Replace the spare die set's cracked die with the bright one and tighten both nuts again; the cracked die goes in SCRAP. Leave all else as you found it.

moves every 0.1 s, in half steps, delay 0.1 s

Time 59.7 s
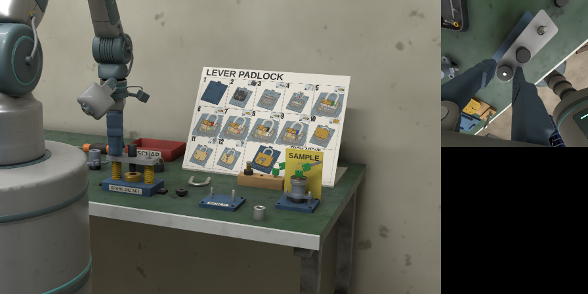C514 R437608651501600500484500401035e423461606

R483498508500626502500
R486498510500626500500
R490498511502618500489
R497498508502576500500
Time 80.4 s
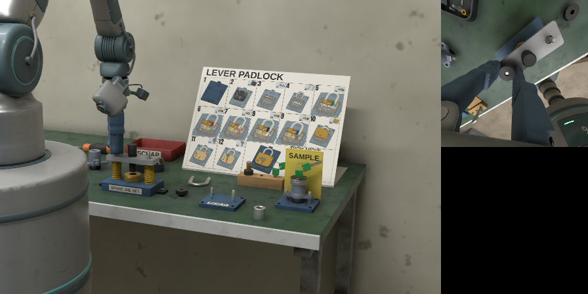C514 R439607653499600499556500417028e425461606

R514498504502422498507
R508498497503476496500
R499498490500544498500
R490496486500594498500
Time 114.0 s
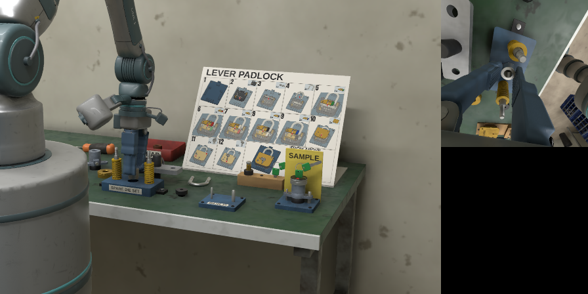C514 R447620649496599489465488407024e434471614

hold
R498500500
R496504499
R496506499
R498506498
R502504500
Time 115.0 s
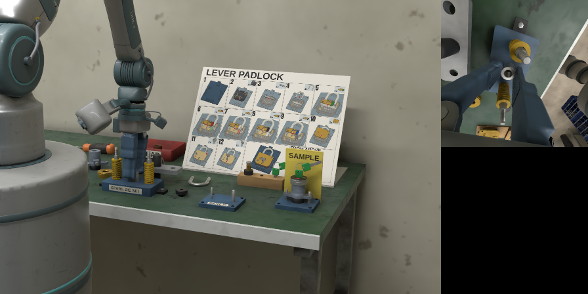C514 R446622649498600493465493407024e433472614

R498504498515500496500
R500506498508500497500
R500506498
R500506498
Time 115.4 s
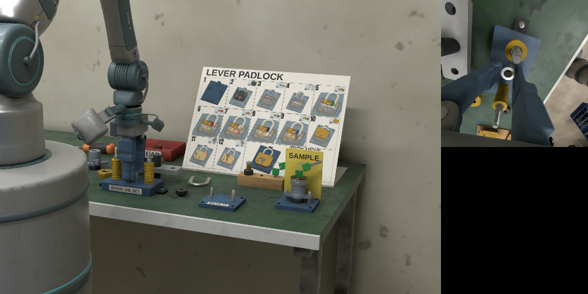C514 R446624649500600500465500406024e433472614

hold
hold
R498498498500500500510
R498498498500500500509
hold
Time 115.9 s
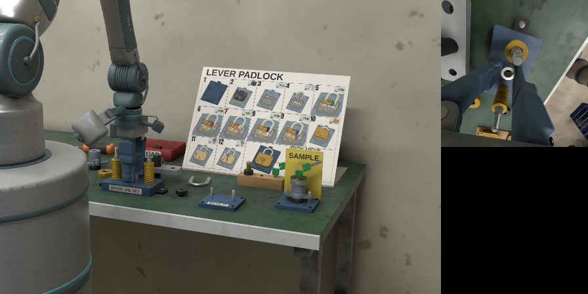C514 R446624649500600500465500406027e433472614

R500498498
hold
R501488496
R499472494
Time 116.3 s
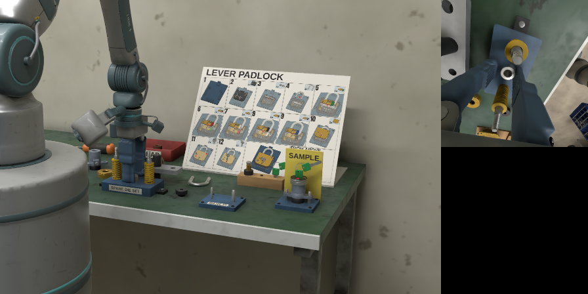C514 R446624649500600500465500406033e433472614

R499446496
R500424498500500500505
R501410510
R499410522500500500509
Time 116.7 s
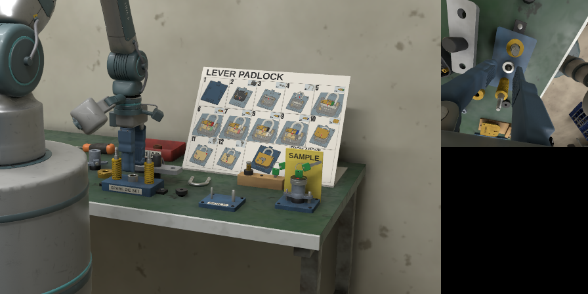C514 R446613649500600500465500406034e430463606

R486432541
R472462557500500500506
R454494568
R440518572
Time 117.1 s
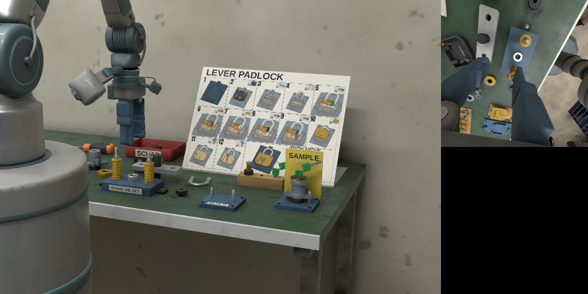C514 R442601658500600500465500406048e425461606

R429534563
R426546552
R437552536
R455556518
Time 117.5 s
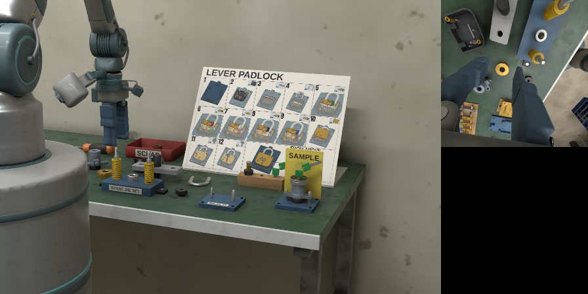C514 R428609671500600499465499406048e418469616

R477546505
R492532499
R498516498
hold
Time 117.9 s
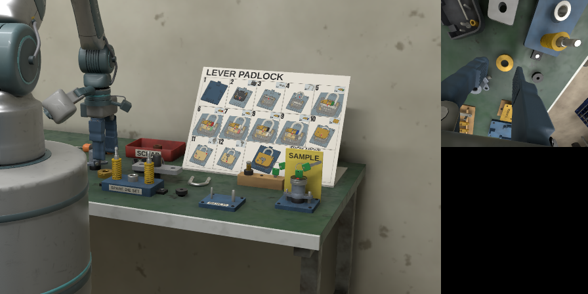C514 R424618672500600500465500406048e417474620

hold
hold
R502512498
R502528498
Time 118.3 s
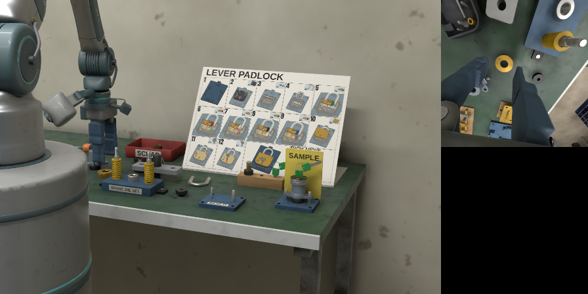C514 R424619673500600500465500406048e417475621

R502544498
R502546500
R502536500
R502522502
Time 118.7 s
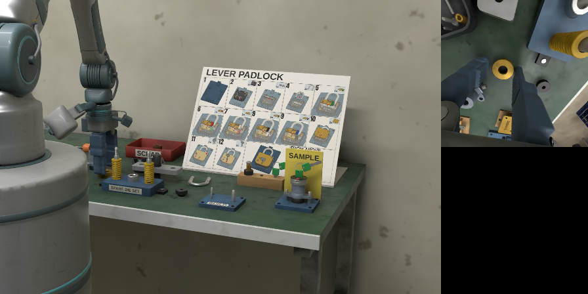C514 R424629673500600500465500406048e418481625

hold
R502500500
hold
R500498498500500500485
hold
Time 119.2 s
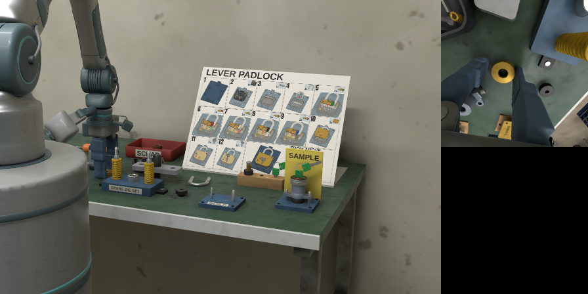C514 R424630673500600500465500406048e418482626

hold
hold
hold
hold
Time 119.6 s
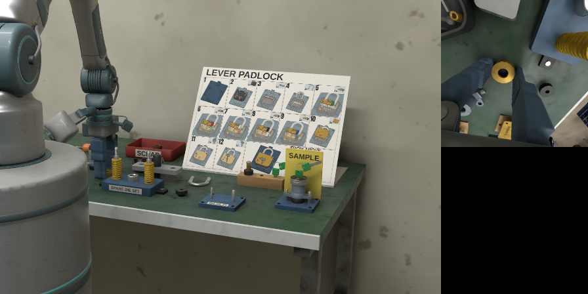C514 R424630673500600500465500406041e418483626

hold
R501496496502500500490
hold
hold
hold
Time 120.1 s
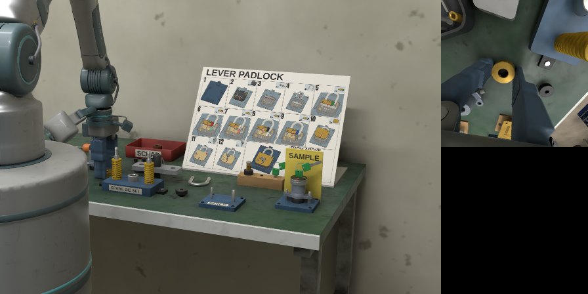C514 R424630673500600500465500406041e418482626

R500480498
R502458498
R505430495502500498500
R508412487502500498500
R518402474504500499500
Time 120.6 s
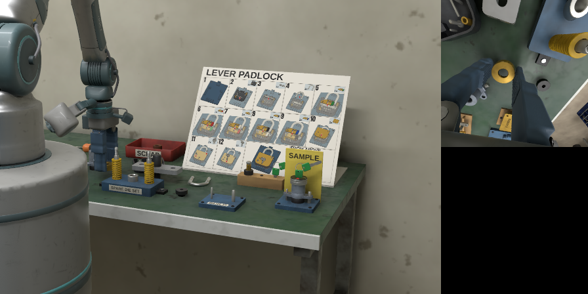C514 R425621673500600501465501406041e417473620

R530404462504500499500
R544420443504500499500
R552438430504500499500
R560464419505500497500
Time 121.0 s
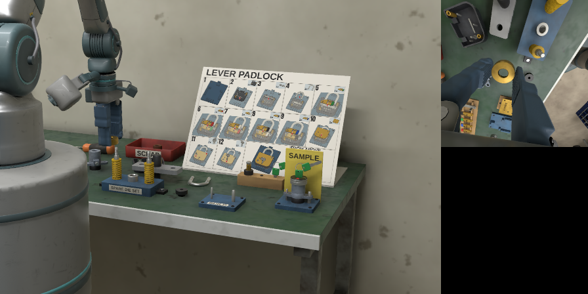C514 R433602663501600505465505407041e420459606

R562488418505500497500
R555520427503500496500
R544546443502500498500
R527570465502500498500
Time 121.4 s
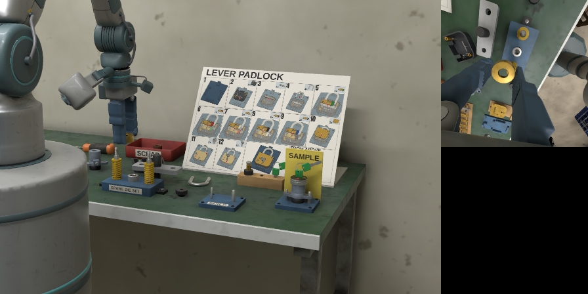C514 R443603650503600508465509407041e427457600

R512580484504500499500
R503568494
R500546498502500498500
R500520498
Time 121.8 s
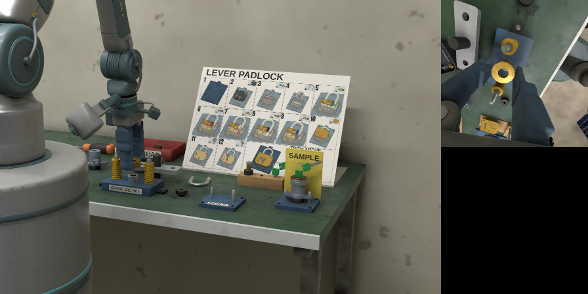C514 R446618647503599510465511407041e432465608

hold
hold
hold
R498498498
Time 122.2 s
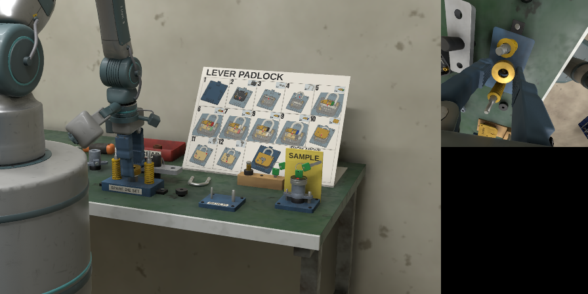C514 R446620647504599510465511407041e432466609

R498502498
R498506498
R500510500
R500508502
R501502504500500498500
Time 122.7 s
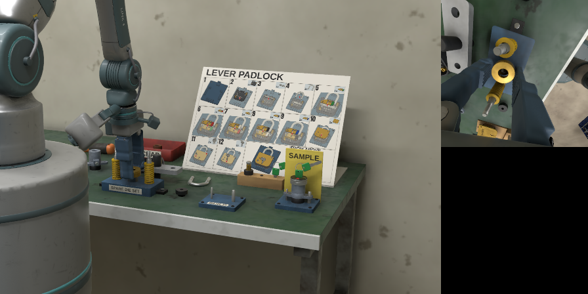C514 R446622647504599510465511407041e432468611

R502500502496500499500
R500500500490500503500
R500500498487500506500
R500500498487500506500
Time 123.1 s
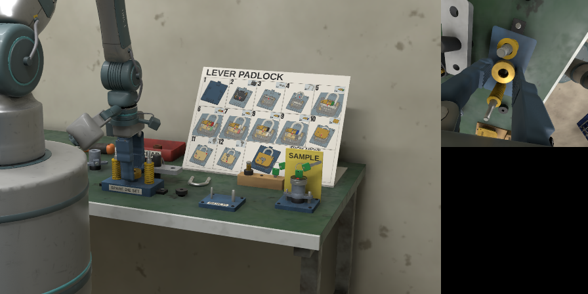C514 R446622647503600505465506406041e432469612

R498502498491500505500
R498506498
R498508498
hold
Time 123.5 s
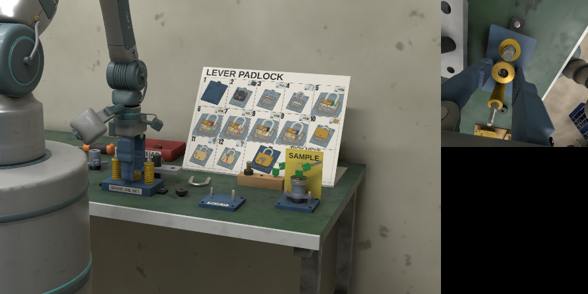C514 R446624647500600500465500406041e433471613

hold
R500498498
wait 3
R500498498500500500510
R500498498500500500508
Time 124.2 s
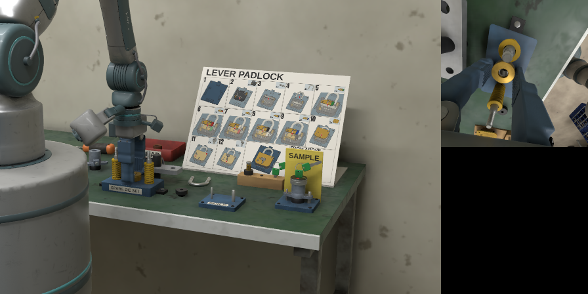C514 R446624647500600500465500406041e433471613

hold
hold
R498494498
R499482496
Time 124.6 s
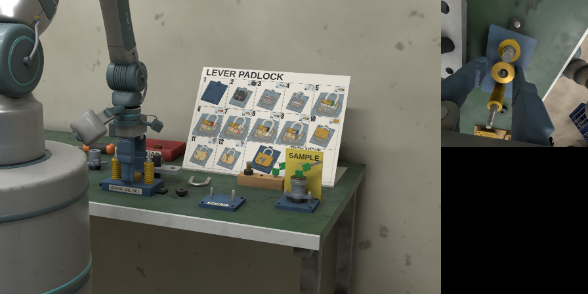C514 R446623647500600500465500406049e433471613

R501466496
R507444505
R517432523
R532432545
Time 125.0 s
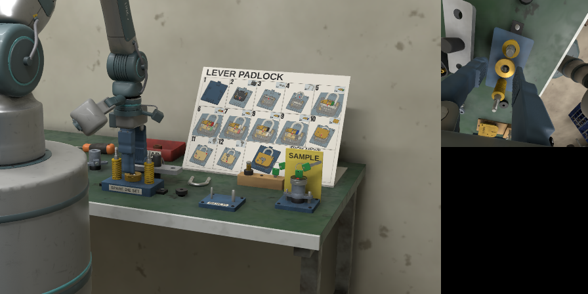C514 R447614649500600500465500406049e432465608

R542444560
R547460569
R544478563
R534500547
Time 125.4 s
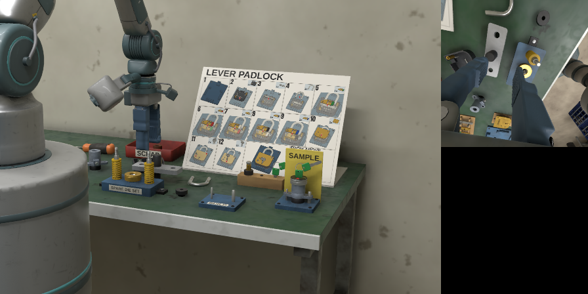C514 R457606663500600500465499406049e434466608

R520516529
R509520511
R502516502
hold
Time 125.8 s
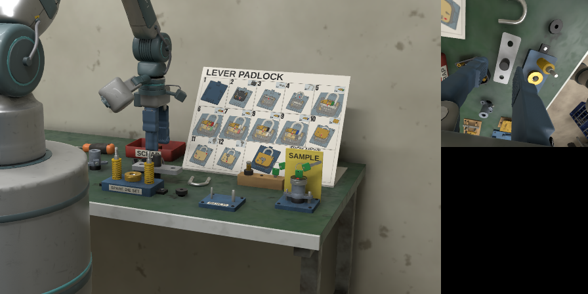C514 R459609666500600500465500406049e436470611

hold
hold
R500512498
R500526498
R500542498
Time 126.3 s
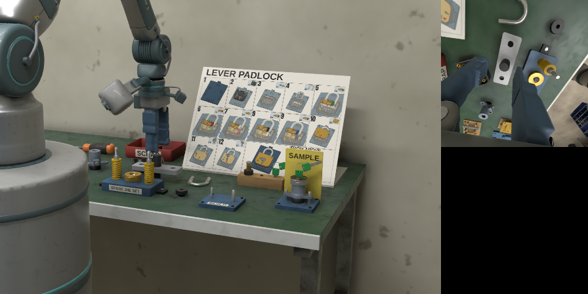C514 R459611666500600500465500406049e436472613

R500548500
R498550498
R500542500
R500528500
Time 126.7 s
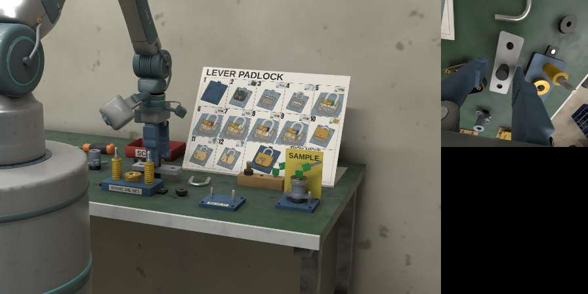C514 R459621666500600500465500406049e438478617

R502516502
R502506502
hold
hold
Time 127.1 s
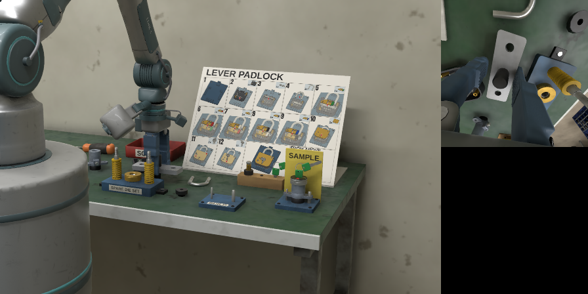C514 R459625667500600500465500406049e439480619

R498498498500500500483
hold
hold
R500496498
hold
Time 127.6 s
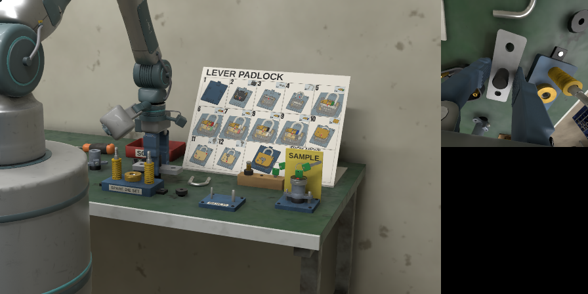C514 R459625667500600500465500406041e439480619

hold
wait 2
R500478498
R499458496
R490432484
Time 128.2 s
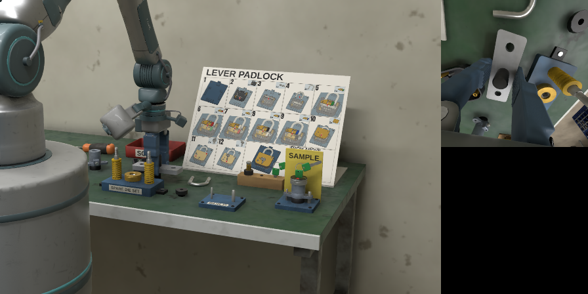C514 R459623667500600500465500406041e438478617

R480416469
R467412449
R459424434
R454446427
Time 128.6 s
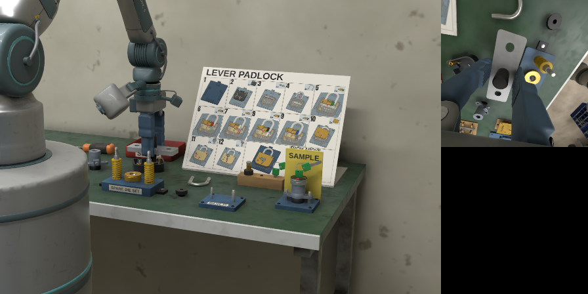C514 R454607660500600500465500406041e432463606

R455464431
R467490449
R480508469
R492512487
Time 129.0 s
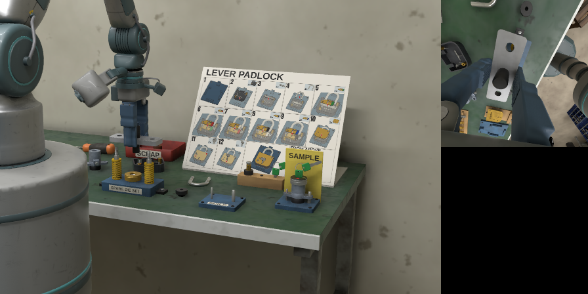C514 R446602648500600500465500406041e428457601

R497504495
hold
hold
R498502498
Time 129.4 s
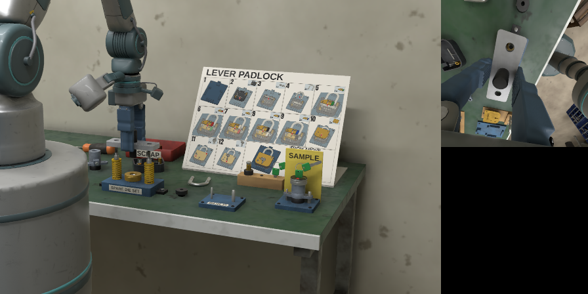C514 R446604647500600500465500406041e428458601

R498510498502502498500
R498518498
R498518498
R500516498
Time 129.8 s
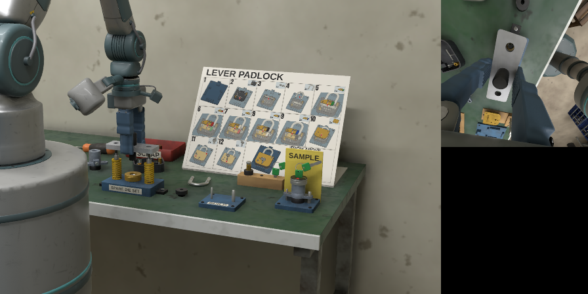C514 R446607647500600500464501407041e429460603

R500512498
hold
hold
hold
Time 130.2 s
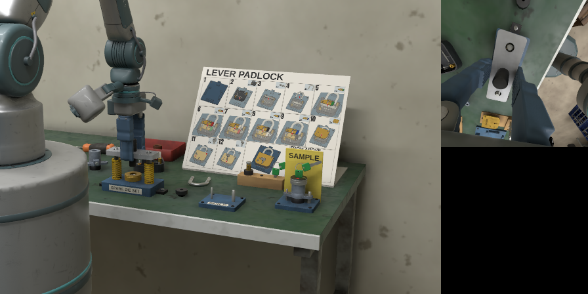C514 R446610647500600500464501407041e430461605

R500496498
R500500498
R500506498
R500508498
R500508498
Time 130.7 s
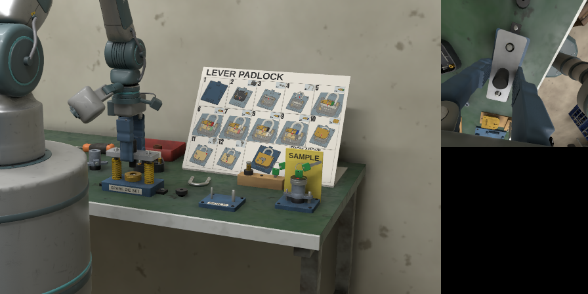C514 R446611647500600500464500407041e430462606

R500506498
R500506498
hold
hold
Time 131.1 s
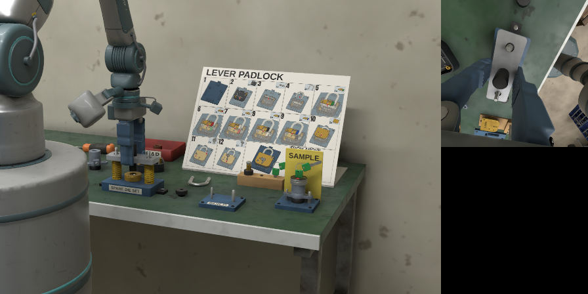C514 R446613647500600500464501407041e431463607

hold
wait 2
R500500498500500500510
R500500498500500500508
hold
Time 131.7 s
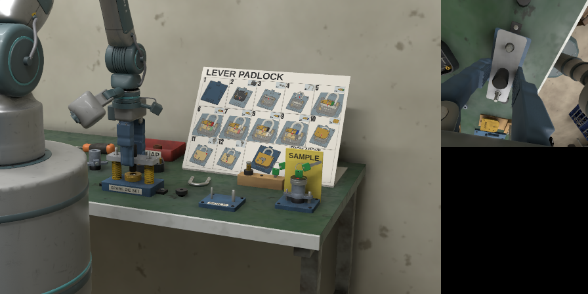C514 R446613647500600500464500407049e431463607

hold
R498488498
R497470495
R510454489
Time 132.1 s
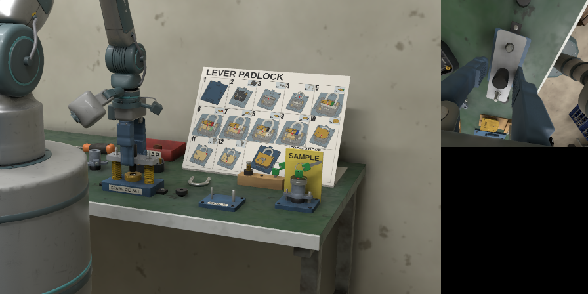C514 R446611647500600500464500407049e430462605

R530450484
R562464476500500500492
R589486470
R606508464500500500487
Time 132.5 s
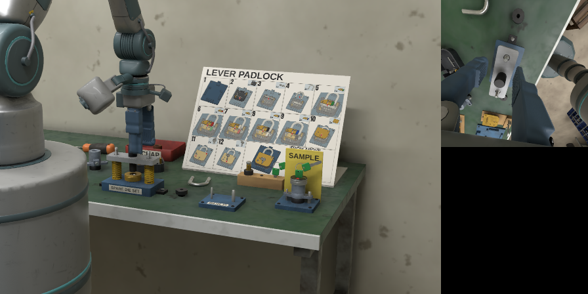C514 R456604643500600501465501407042e435458599

R608526462
R593542466
R566556475
R538556485
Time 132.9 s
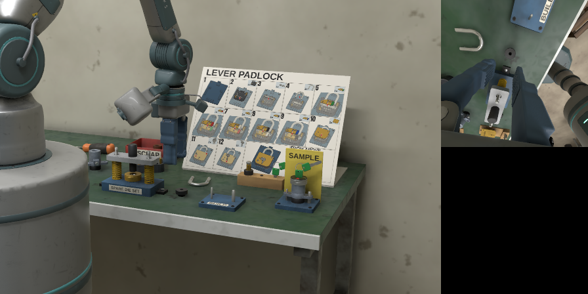C514 R475612637499600501465500407036e448465599

R513542492
R502522498
R496508499
hold
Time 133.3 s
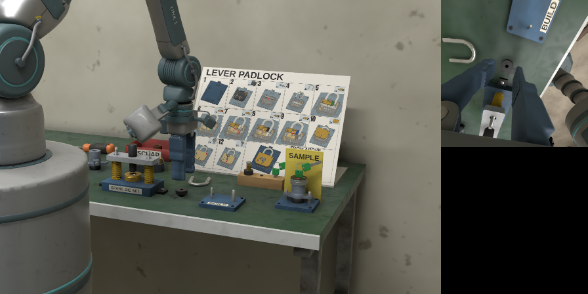C514 R477619636500600501464501407036e451469601

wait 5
R498498500
hold
hold
R498512500
R496528499
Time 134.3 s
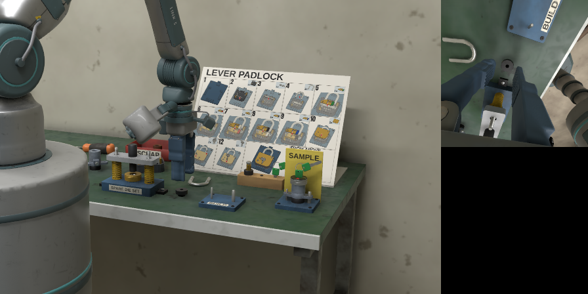C514 R477619636500600501464501407036e452470602

R496544499
R496546501
R498536502
R499522504
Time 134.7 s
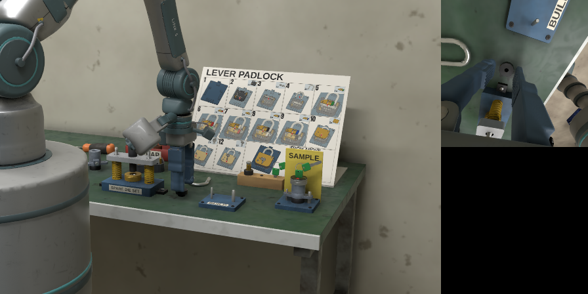C514 R477628637500600500464500407036e454476606

R500508502500500500500
hold
hold
R500498498500500500485
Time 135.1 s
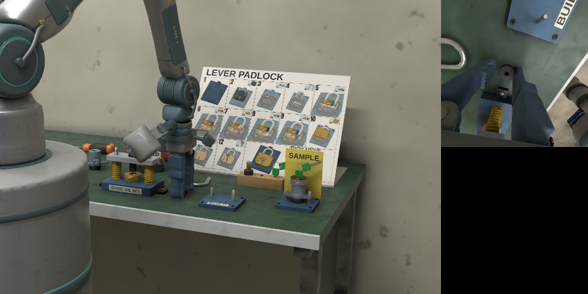C514 R477630637500600500464500407036e455477607

hold
hold
hold
hold
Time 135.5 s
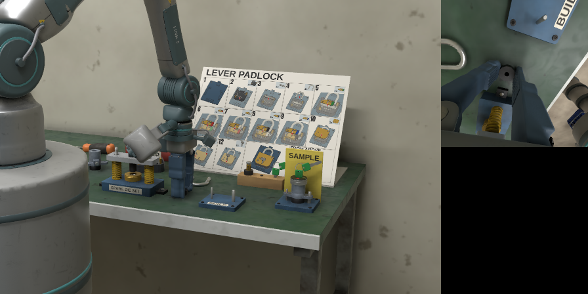C514 R477630637500600500464500407028e455478607

R498498500500500500492
hold
hold
R498480498500498500500
R498460498500494500500
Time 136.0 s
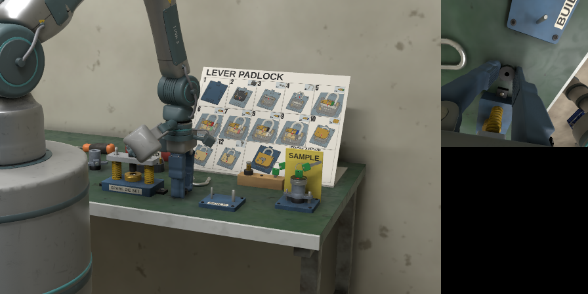C514 R477630637500600500465500407028e455477607

R496442499500482500500
R494434501500470500500
R487428504500462500500
R481426505500460500500
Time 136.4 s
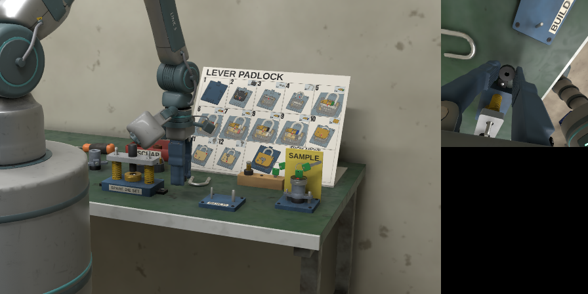C514 R476618638500600500479500402028e450468601

R472430510500460500500
R464436515500460500500
R455446518500460500500
R449454519500460500500
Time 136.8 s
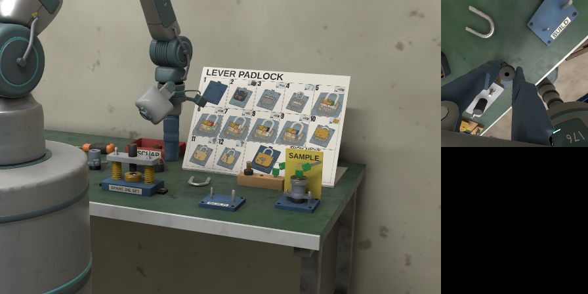C514 R470605640500600500508500400028e441459597

R449470519500466500500
R455486518500472500500
R468506512500482502500
R481516505500488502500
